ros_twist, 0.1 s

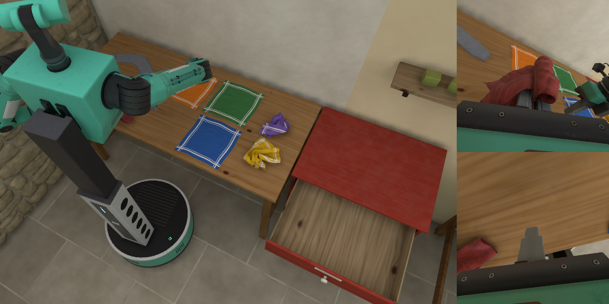R 423 -11 925, -1 0 -100, -27 -96 1, 0. L 443 207 1017, 84 -49 -24, -36 -82 44, 5. Base. Camera -537 -849 2385, 48 20 -85, 34 -94 -4

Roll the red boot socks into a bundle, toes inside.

right_twist: {linear: {x: -0.026, y: 0.076, z: -0.038}, angular: {x: -0.02, y: -0.04, z: -0.11}}
right_gripper: {position: 0.000}
left_twist: {linear: {x: -0.007, y: 0.077, z: -0.072}, angular: {x: 0.08, y: 0.15, z: 0.03}}
left_gripper: {position: 0.000}
cmd_vel: {linear: {x: 0.000, y: 0.000}, angular: {z: 0.00}}
